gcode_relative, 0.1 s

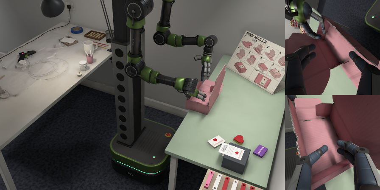R 423 -57 873, 43 58 -69, 90 -32 29, 22, tips 0 -20 146, 12 19 147, -12 19 147. L 387 104 924, 21 -74 -64, -36 55 -76, 86, tips 0 52 146, 12 -51 147, -12 -51 146. Base. Camera 803 -1580 2052, -37 71 -60, 89 46 0

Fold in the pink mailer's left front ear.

T1 G91 G1 X1.0 Y7.2 Z-10.2 A-1.2 B1.3 C-0.4 S22.6
T2 G91 G1 X-7.6 Y12.4 Z-5.6 A-2.8 B0.7 C0.8 S86.2
